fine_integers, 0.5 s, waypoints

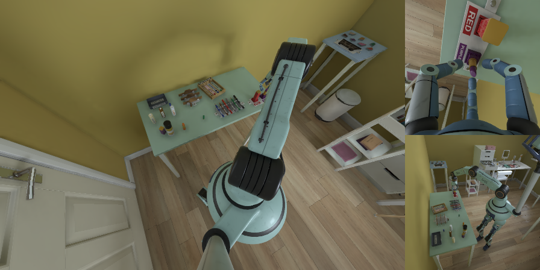R 216 -641 74, 2 -2 -100, 88 -47 3, 42, tips 0 -29 146, 25 15 146, -25 15 147. Base. Camera 18 165 744, 34 -33 -88, -70 -72 0
21614,-64096,7444,26747,15998,189,4195,0,-2875,14616,2481,1471,14643,-2547,1452,14674,0,0,0

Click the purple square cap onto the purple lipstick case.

23744,-58644,15291,25551,15446,-28,4194,0,-2874,14613,2463,1474,14648,-2552,1468,14669,1,2,0
